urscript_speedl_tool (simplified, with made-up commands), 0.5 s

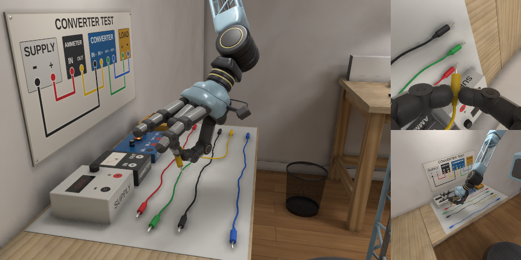R -34 292 629, -47 75 -46, -48 -66 -58, 5, tips 0 -15 159, 30 95 177, 0 13 161, -30 108 170. Camera 408, 0 35 94, 100 0 0

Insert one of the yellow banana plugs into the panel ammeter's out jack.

speedl(in_tool([-0.119, -0.012, -0.038, -0.16, -0.12, -0.94]), a=5)
rq_move(255)
set_thumb([0.000, 0.000, 0.000])
set_index([0.000, 0.000, 0.000])
set_middle([0.000, 0.000, 0.000])
set_ring([0.000, 0.000, 0.000])
